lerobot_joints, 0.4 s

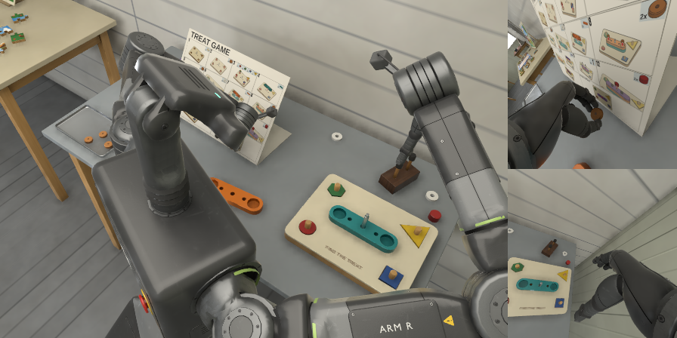R joints 115 34 -73 102 -99 101 -114, 455 -112 459, 0 0 -100, 100 0 0, 96, tips 15 -12 123, 21 106 124, 4 106 125, -13 107 122, -28 104 102. L joints 89 71 -117 123 49 -95 144, 335 413 68, 0 0 -100, -11 -99 0, 21, tips 15 -29 125, 24 -66 125, 6 -64 125, -10 -41 61, -21 -40 55. Torso joints 327. Base. Camera -97 -394 1010, 35 55 -76, 85 -53 1
{"right_j1.pos": 114.8, "right_j2.pos": 34.3, "right_j3.pos": -73.4, "right_j4.pos": 102.4, "right_j5.pos": -98.9, "right_j6.pos": 100.9, "right_j7.pos": -114.1, "right_grip.pos": 100, "right_thumb_x.pos": 14.9, "right_thumb_y.pos": -12.0, "right_thumb_z.pos": 123.1, "right_index_x.pos": 21.1, "right_index_y.pos": 105.6, "right_index_z.pos": 124.2, "right_middle_x.pos": 3.9, "right_middle_y.pos": 106.3, "right_middle_z.pos": 125.3, "right_ring_x.pos": -12.5, "right_ring_y.pos": 106.7, "right_ring_z.pos": 121.6, "right_little_x.pos": -28.1, "right_little_y.pos": 104.4, "right_little_z.pos": 102.2, "left_j1.pos": 88.6, "left_j2.pos": 70.8, "left_j3.pos": -117.2, "left_j4.pos": 122.7, "left_j5.pos": 49.2, "left_j6.pos": -95.2, "left_j7.pos": 143.6, "left_grip.pos": 22, "left_thumb_x.pos": 14.7, "left_thumb_y.pos": -28.8, "left_thumb_z.pos": 124.8, "left_index_x.pos": 23.6, "left_index_y.pos": -65.9, "left_index_z.pos": 125.2, "left_middle_x.pos": 6.3, "left_middle_y.pos": -64.4, "left_middle_z.pos": 124.9, "left_ring_x.pos": -9.9, "left_ring_y.pos": -40.9, "left_ring_z.pos": 60.8, "left_little_x.pos": -21.4, "left_little_y.pos": -40.3, "left_little_z.pos": 55.0, "t1.pos": 326.9, "forward.pos": 0.0, "left.pos": 0.0, "turn_left.pos": 0.0}

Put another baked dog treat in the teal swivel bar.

{"right_j1.pos": 114.8, "right_j2.pos": 34.3, "right_j3.pos": -73.4, "right_j4.pos": 102.4, "right_j5.pos": -98.9, "right_j6.pos": 100.9, "right_j7.pos": -114.1, "right_grip.pos": 100, "right_thumb_x.pos": 14.9, "right_thumb_y.pos": -12.0, "right_thumb_z.pos": 123.1, "right_index_x.pos": 21.1, "right_index_y.pos": 105.6, "right_index_z.pos": 124.3, "right_middle_x.pos": 3.9, "right_middle_y.pos": 106.3, "right_middle_z.pos": 125.3, "right_ring_x.pos": -12.6, "right_ring_y.pos": 106.7, "right_ring_z.pos": 121.6, "right_little_x.pos": -28.2, "right_little_y.pos": 104.3, "right_little_z.pos": 102.2, "left_j1.pos": 89.1, "left_j2.pos": 55.8, "left_j3.pos": -115.8, "left_j4.pos": 125.2, "left_j5.pos": 49.6, "left_j6.pos": -97.9, "left_j7.pos": 142.9, "left_grip.pos": 7, "left_thumb_x.pos": 15.1, "left_thumb_y.pos": -34.4, "left_thumb_z.pos": 123.5, "left_index_x.pos": 23.1, "left_index_y.pos": -62.7, "left_index_z.pos": 124.6, "left_middle_x.pos": 6.3, "left_middle_y.pos": -62.4, "left_middle_z.pos": 124.4, "left_ring_x.pos": -10.0, "left_ring_y.pos": -40.8, "left_ring_z.pos": 60.8, "left_little_x.pos": -21.0, "left_little_y.pos": -40.3, "left_little_z.pos": 54.9, "t1.pos": 326.7, "forward.pos": -0.2, "left.pos": 0.1, "turn_left.pos": 0.0}
